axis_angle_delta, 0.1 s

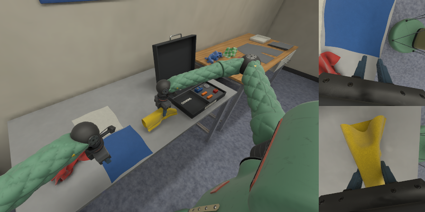R 659 -237 84, 0 0 -100, -100 2 0, 42. L 550 191 153, 0 -13 -99, -100 1 0, 27. Base. Camera 181 222 772, 54 -49 -69, -65 -76 4

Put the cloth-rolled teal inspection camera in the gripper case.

right position: 0.4 -1.5 2.9; rotation: -0.19 0.96 0.19 0.1; gripper: 3.4
left position: 0.0 0.0 0.0
base: 0.0 0.0 0.0
